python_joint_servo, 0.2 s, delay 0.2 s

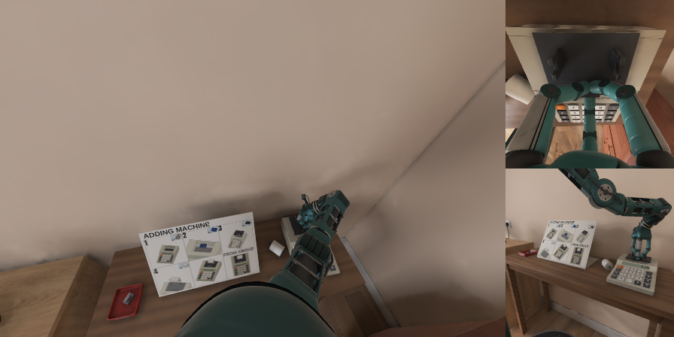R joints 36 41 47 35 -102 76, 501 -241 87, -6 -3 -100, -29 -95 5, 6, tips 0 -7 149, 6 4 150, -17 10 152. Torso joints 720. Base. Head 3 45. Camera 112 3 858, 71 3 -70, 4 -100 0
arm.servo_j([0.628, 0.723, 0.824, 0.612, -1.786, 1.322])
arm.gripper.move(0.006)
arm.move_thumb(0.000, -0.007, 0.149)
arm.move_index(0.006, 0.004, 0.150)
arm.move_middle(-0.017, 0.010, 0.152)
torso.move(0.720)
base.move(0.000, 0.000, 0.000)
head.move(0.044, 0.779)

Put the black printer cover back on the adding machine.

arm.servo_j([0.607, 0.815, 0.602, 0.563, -1.703, 1.297])
arm.gripper.move(0.007)
arm.move_thumb(0.000, 0.006, 0.141)
arm.move_index(-0.015, -0.009, 0.133)
arm.move_middle(0.011, -0.006, 0.134)
